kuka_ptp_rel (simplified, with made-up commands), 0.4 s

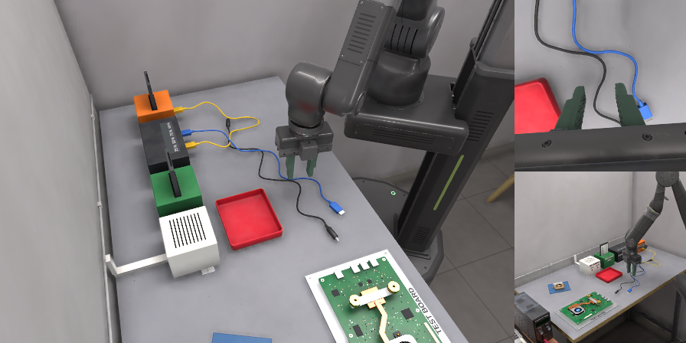R joints -71 41 107 -1 32 -44, 250 354 66, 1 0 -100, -90 -43 -1, 35. Torso joints 460. Base. Camera 181 957 684, 19 -67 -72, -96 -26 -1

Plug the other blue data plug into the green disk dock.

PTP_REL {A1 -11.38, A2 0.39, A3 1.01, A4 -0.31, A5 -1.41, A6 -8.07}
